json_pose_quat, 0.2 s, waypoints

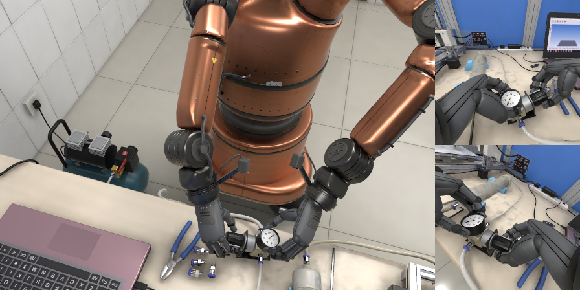R 673 66 48, -19 41 -89, 97 18 -13, 28, tips 12 20 104, 18 61 105, 3 58 105, -11 55 102. L 658 137 63, 20 -72 -66, -95 -30 3, 34, tips 12 -18 104, 17 -65 105, 3 -65 105, -10 -60 102. Camera 996 131 766, -60 -18 -78, -29 96 0
{"right": {"position": [0.673, 0.066, 0.048], "rotation": [0.211, -0.632, -0.740, -0.094], "gripper": 0.028, "thumb": [0.012, 0.020, 0.104], "index": [0.018, 0.061, 0.105], "middle": [0.003, 0.058, 0.105], "ring": [-0.011, 0.055, 0.102]}, "left": {"position": [0.658, 0.137, 0.063], "rotation": [0.257, 0.738, -0.535, 0.321], "gripper": 0.034, "thumb": [0.012, -0.018, 0.104], "index": [0.017, -0.065, 0.105], "middle": [0.003, -0.065, 0.105], "ring": [-0.010, -0.060, 0.102]}}

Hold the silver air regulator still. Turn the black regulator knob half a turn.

{"right": {"rotation": [0.210, -0.630, -0.741, -0.098], "gripper": 0.006, "thumb": [0.017, 0.055, 0.090], "index": [0.017, 0.039, 0.098], "middle": [0.004, 0.046, 0.101], "ring": [-0.011, 0.054, 0.102]}, "left": {"position": [0.657, 0.136, 0.062], "gripper": 0.019, "thumb": [0.015, -0.052, 0.090], "index": [0.017, -0.043, 0.100], "middle": [0.004, -0.054, 0.102]}}
